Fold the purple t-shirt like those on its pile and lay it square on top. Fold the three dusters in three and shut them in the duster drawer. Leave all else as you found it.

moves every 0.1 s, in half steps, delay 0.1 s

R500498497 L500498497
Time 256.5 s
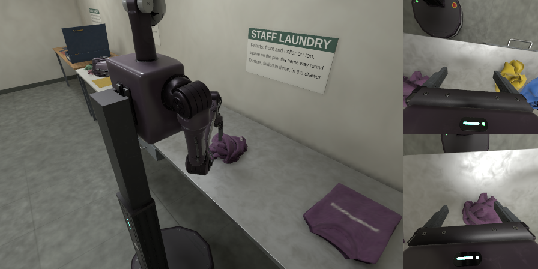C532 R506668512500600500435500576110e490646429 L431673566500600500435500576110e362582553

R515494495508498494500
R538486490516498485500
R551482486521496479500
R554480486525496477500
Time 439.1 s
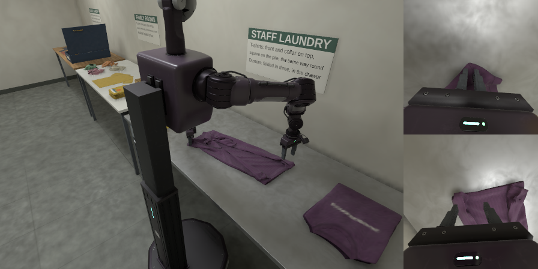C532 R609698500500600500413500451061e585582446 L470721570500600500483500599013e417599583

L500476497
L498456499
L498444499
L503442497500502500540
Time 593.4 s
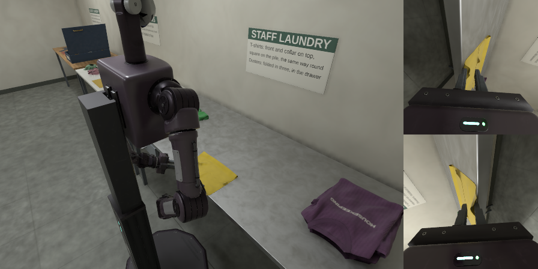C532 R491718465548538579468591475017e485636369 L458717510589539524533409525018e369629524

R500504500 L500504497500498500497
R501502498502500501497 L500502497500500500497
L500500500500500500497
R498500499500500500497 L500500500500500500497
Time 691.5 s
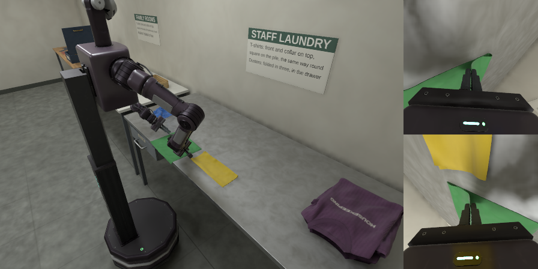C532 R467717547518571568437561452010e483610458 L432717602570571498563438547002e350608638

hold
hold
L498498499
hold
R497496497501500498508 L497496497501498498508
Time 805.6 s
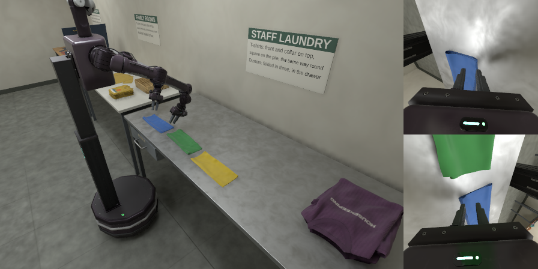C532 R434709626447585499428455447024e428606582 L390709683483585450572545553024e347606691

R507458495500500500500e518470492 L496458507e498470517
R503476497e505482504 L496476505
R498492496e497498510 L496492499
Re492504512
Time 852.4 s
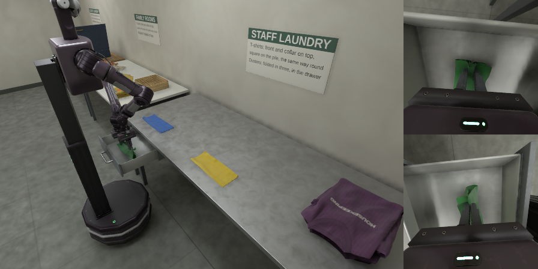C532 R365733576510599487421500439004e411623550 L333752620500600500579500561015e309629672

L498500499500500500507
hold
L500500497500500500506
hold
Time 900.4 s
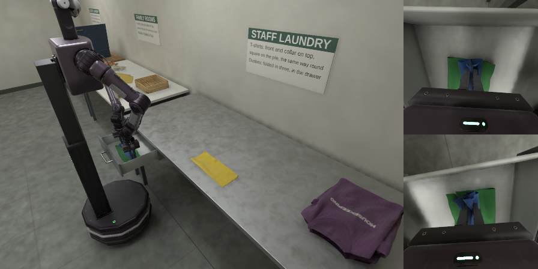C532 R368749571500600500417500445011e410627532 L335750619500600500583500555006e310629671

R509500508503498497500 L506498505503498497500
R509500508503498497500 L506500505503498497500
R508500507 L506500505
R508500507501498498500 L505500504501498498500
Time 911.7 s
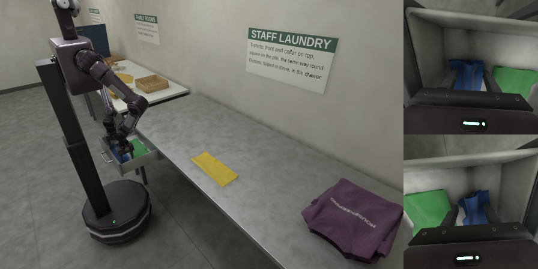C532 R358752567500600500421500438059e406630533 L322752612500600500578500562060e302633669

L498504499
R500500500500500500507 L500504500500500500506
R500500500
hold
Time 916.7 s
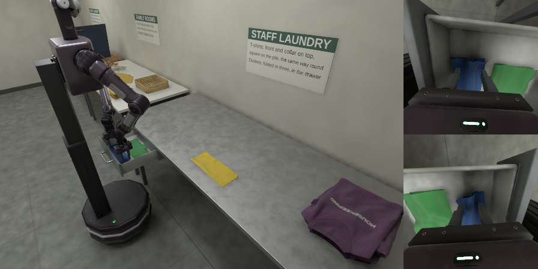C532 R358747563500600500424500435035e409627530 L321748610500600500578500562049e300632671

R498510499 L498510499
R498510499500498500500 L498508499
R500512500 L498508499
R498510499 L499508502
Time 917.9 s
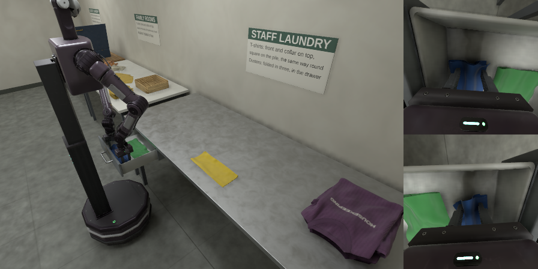C532 R357753563500600500425500434035e406630533 L321753610500600500579500562049e301633668

L500500500500500500496
hold
L498500499500500500503
hold
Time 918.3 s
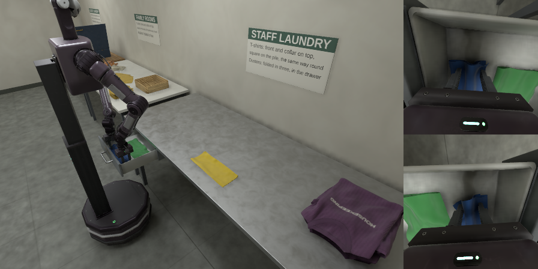C532 R358753563500600500425500434035e406630533 L321753610500600500579500561045e301633668

hold
hold
R498502499
L498502499
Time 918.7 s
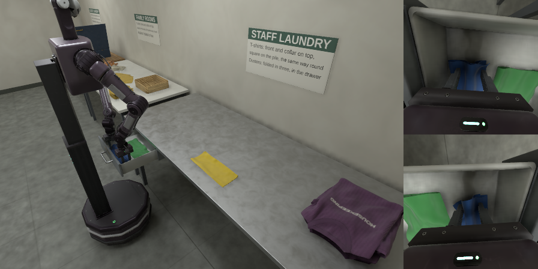C532 R358753563500600500425500434035e406630533 L321753610500600500579500561048e301634668

R498502499
R498504499
L499502502
R500502500
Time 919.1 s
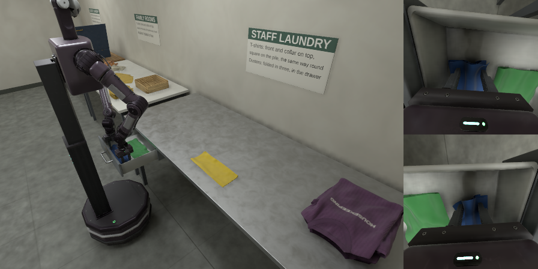C532 R358754563500600500425500434035e406630533 L321754610500600500579500561048e301634668

L498502499
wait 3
R498502499500500500505 L498502499500500500504
hold
hold
R500504500
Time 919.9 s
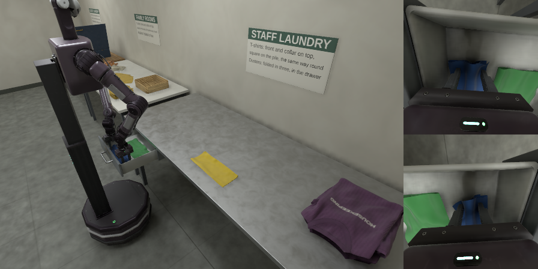C532 R358754563500600500425500434035e406630533 L321754610500600500579500561048e301634668

hold
hold
R500502500500500500506 L500502500501500498503
R502502501 L502502501
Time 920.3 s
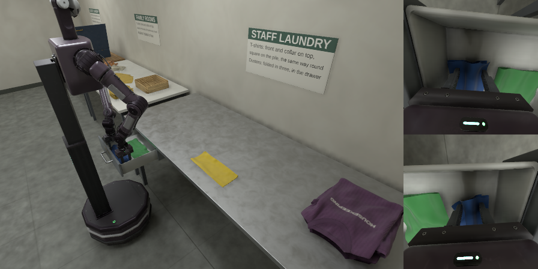C532 R358754563500600500425500434046e406630533 L321754610500600500579500561054e301634668

R504502501500500500505 L503500503500500500504
R506502502 L503502503
R503502503500500500506 L503502503501498498503
R503502503 L503502503
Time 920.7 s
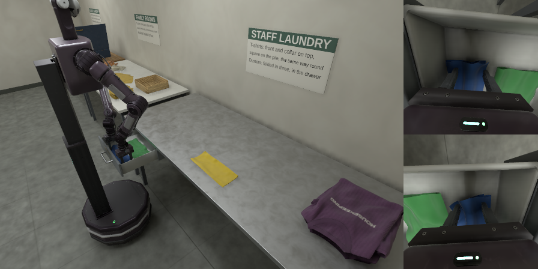C532 R358754564500600500425500434057e406630533 L321754611499600500579501561061e301634668

R503504503500500500505 L503502503501500498503
R506504502 L503502503
R506504502500500500506 L503502503500500500503
R506504502 L505502504
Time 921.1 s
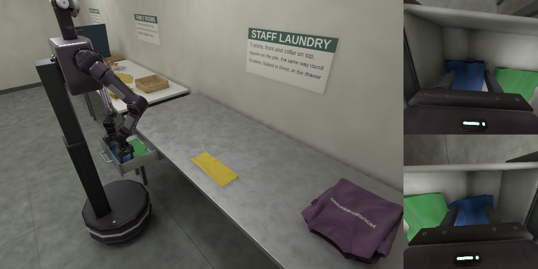C532 R359754564500600500425500434067e406630533 L322754611499600500579501562068e301634668

R505502504500500500506 L505504504501500498504
R505502504 L505502504
R505504504500500500505 L503502505501500498503
R506504502 L503502505
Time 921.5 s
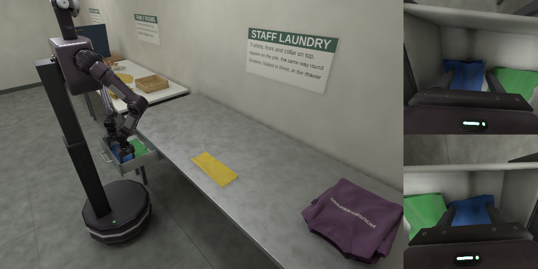C532 R360754565500600500425500434078e406630533 L323754612499600499579501562075e301634668

R506504502 L503502505
R506504502 L505502504
hold
R503502500 L503504503
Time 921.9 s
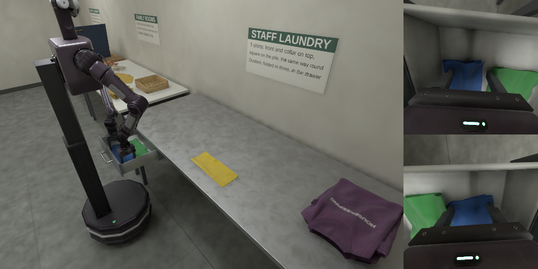C532 R361754566500600500425500434078e407630533 L323754612499600499579501562075e302633668

hold
hold
L500502503
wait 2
L500488500501500498497
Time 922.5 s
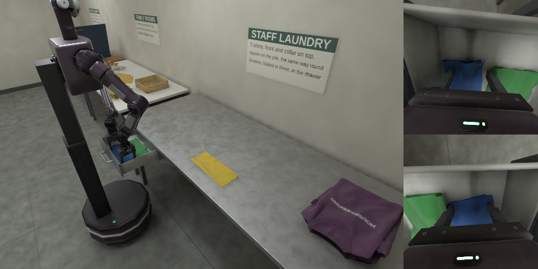C532 R361754566500600500425500434078e407630533 L324754612499600499579501562075e302633668

L500476503503500497500
L500470503
L498470499501498498496
L497480495501498498496
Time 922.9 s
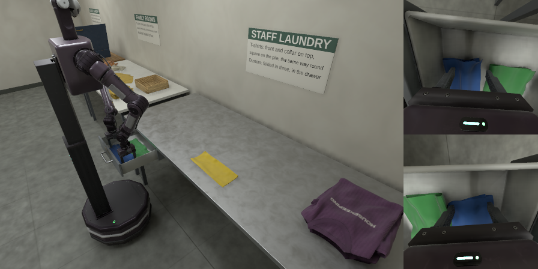C532 R361754566500600500425500434078e407630533 L324749613500600500579500562071e300632671

L495492490501500498496
L492498491500500500496
L491498489500500500496
L491498489500500500496
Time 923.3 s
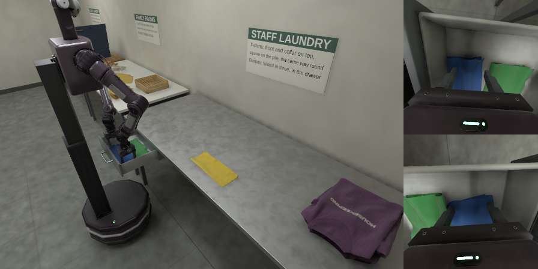C532 R361754566500600500425500434078e407630533 L323747611501600501578499562063e299631671

L491498489500502500496
L492498491500500500496
L492500491500500500496
L495500493500500500496
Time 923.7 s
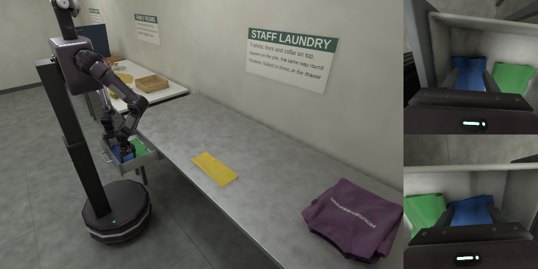C532 R361754566500600500425500434078e407630533 L321747609501600501578499562055e299632671

L497500497500500500496
L498500499500500500496
L498500499500500500496
L498498499500500500496
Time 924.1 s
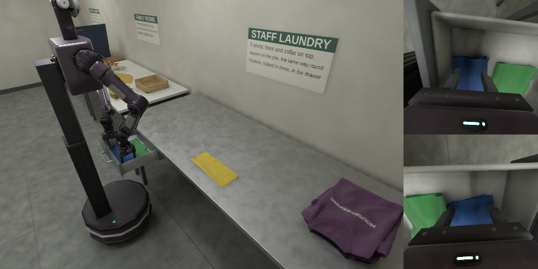C532 R361754566500600500425500434078e407630533 L320747609500600501578499562047e299632671

L498498499500500500496
L500500500501500498496
L500500500501500498496
L500500500500500500496
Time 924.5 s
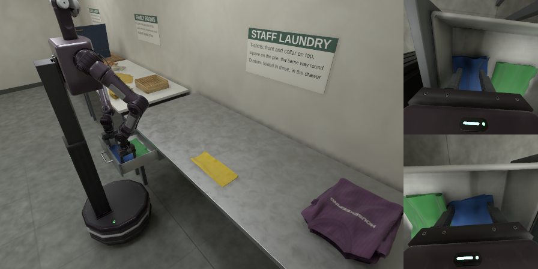C532 R361754566500600500425500434078e407630533 L320747609501600501578499562039e299632671

L498500499500500500496
L498500499500500500496
L498504499500500500496
L498508499500500500496
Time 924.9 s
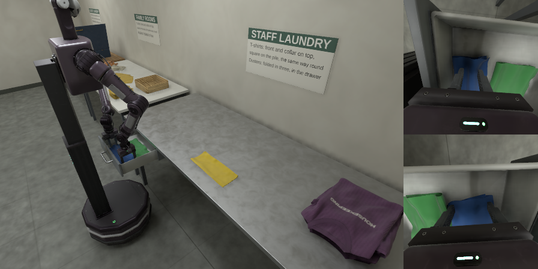C532 R361754566500600500425500434078e407630533 L320747609501600501578499562031e299632670

L498510499
L498512499
L498512499499500502500
L498510499
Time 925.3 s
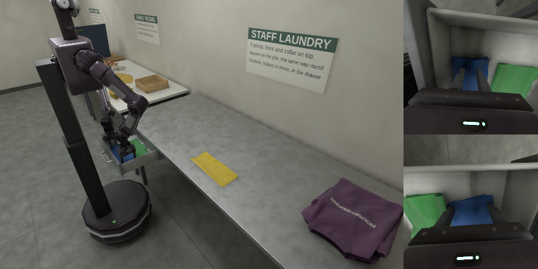C532 R361754566500600500425500434078e407630533 L320750609501600501578499562029e299633669

L498510499
L498510499
L498510499
L500512500
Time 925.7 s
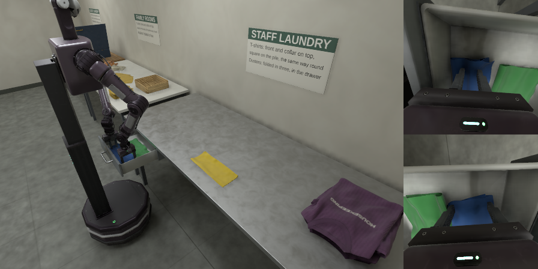C532 R361754566500600500425500434078e407630533 L320752609500600500578500562029e300634668

L498508499
hold
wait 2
L500502500
hold
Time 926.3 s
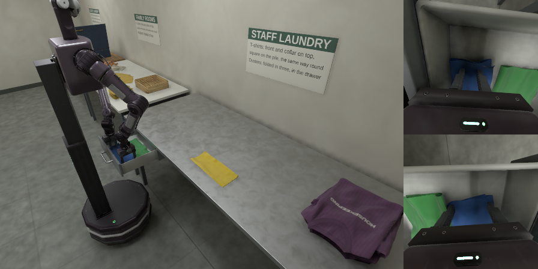C532 R361754566500600500425500434078e407630533 L320754608500600500578500562029e300635667

L498502499
L498502499
L498504499
L498504499
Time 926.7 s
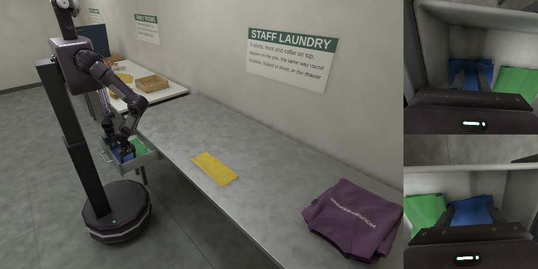C532 R361754566500600500425500434078e407630533 L320754609500600500578500562029e300635667

L498504499
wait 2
L498504499499500502505
hold
L498502499
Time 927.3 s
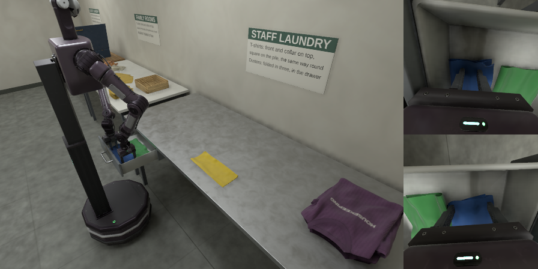C532 R361754566500600500425500434078e407630533 L320754609500600500578500562029e300635666

hold
L500504500498500499504
L502504501
L502502504500500500505
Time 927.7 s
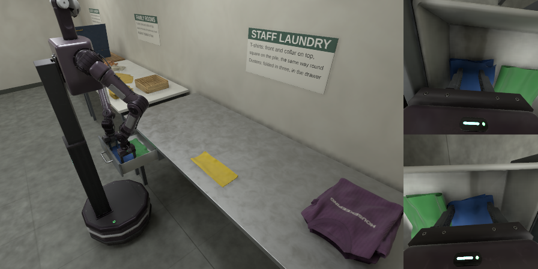C532 R361754566500600500425500434078e407630533 L320754608500600500579500562037e300635667

L503502505
L506502505500500500505
L506504505
L503504505500500500504
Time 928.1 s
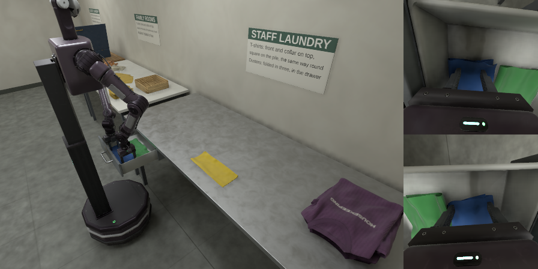C532 R361754566500600500425500434078e407630533 L321754609500600500579500562046e300635667

L503502505
L503504505500500500505
L506504505
L506502505
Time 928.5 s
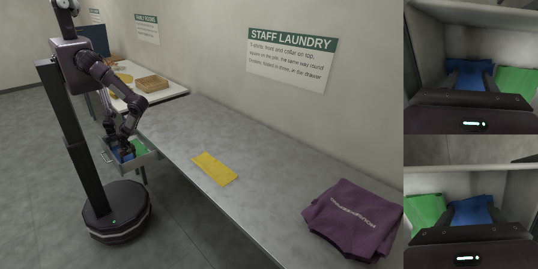C532 R361754566500600500425500434078e407630533 L322754610500600499579501562054e300635667

L505502507
L505504507
hold
hold
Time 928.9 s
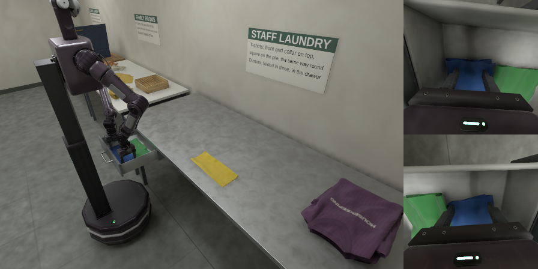C532 R361754566500600500425500434078e407630533 L323754610500600499579501562054e300634667

hold
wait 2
R500492500 L500492503
R500478500 L500480503
R498472499500500500497 L500472500
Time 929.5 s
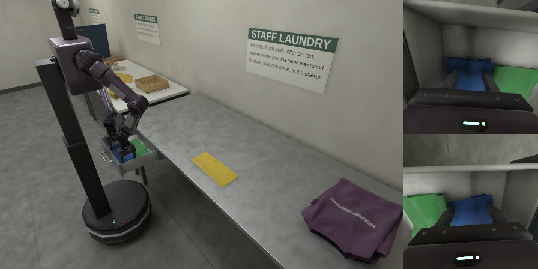C532 R361753566500600500425500434078e407629533 L323753611500600500579501562055e300634668

R497468500 L500468500501500498496
R506456508500502500496 L505456510
R514442515500504500500 L514442517
R515438516 L517436523500500500496
